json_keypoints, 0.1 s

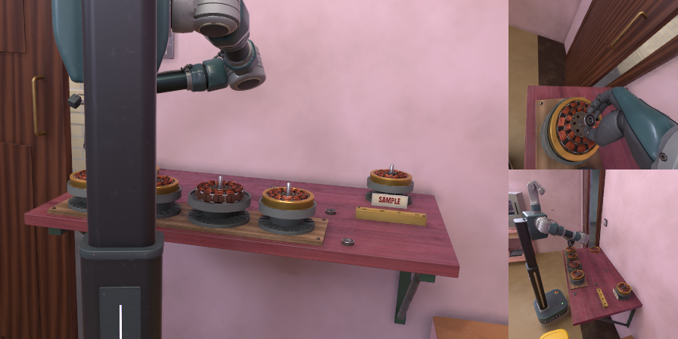R 404 112 133, 0 0 -100, 87 50 0, 22, tips 14 27 124, 24 65 125, 6 63 125, -10 43 56, -22 42 51. Base. Camera -1071 -97 478, 96 -14 -24, -13 -99 4
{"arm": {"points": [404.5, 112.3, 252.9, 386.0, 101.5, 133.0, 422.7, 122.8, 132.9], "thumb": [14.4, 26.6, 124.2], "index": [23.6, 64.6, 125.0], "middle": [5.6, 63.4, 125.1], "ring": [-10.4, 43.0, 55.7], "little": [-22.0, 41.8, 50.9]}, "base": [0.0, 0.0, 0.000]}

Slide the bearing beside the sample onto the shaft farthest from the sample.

{"arm": {"points": [404.1, 112.2, 251.3, 391.8, 104.9, 131.3, 415.8, 118.9, 131.2], "thumb": [14.3, 38.4, 121.3], "index": [22.8, 59.4, 123.4], "middle": [5.5, 56.7, 122.5], "ring": [-10.6, 43.3, 55.6], "little": [-21.3, 41.0, 51.7]}}
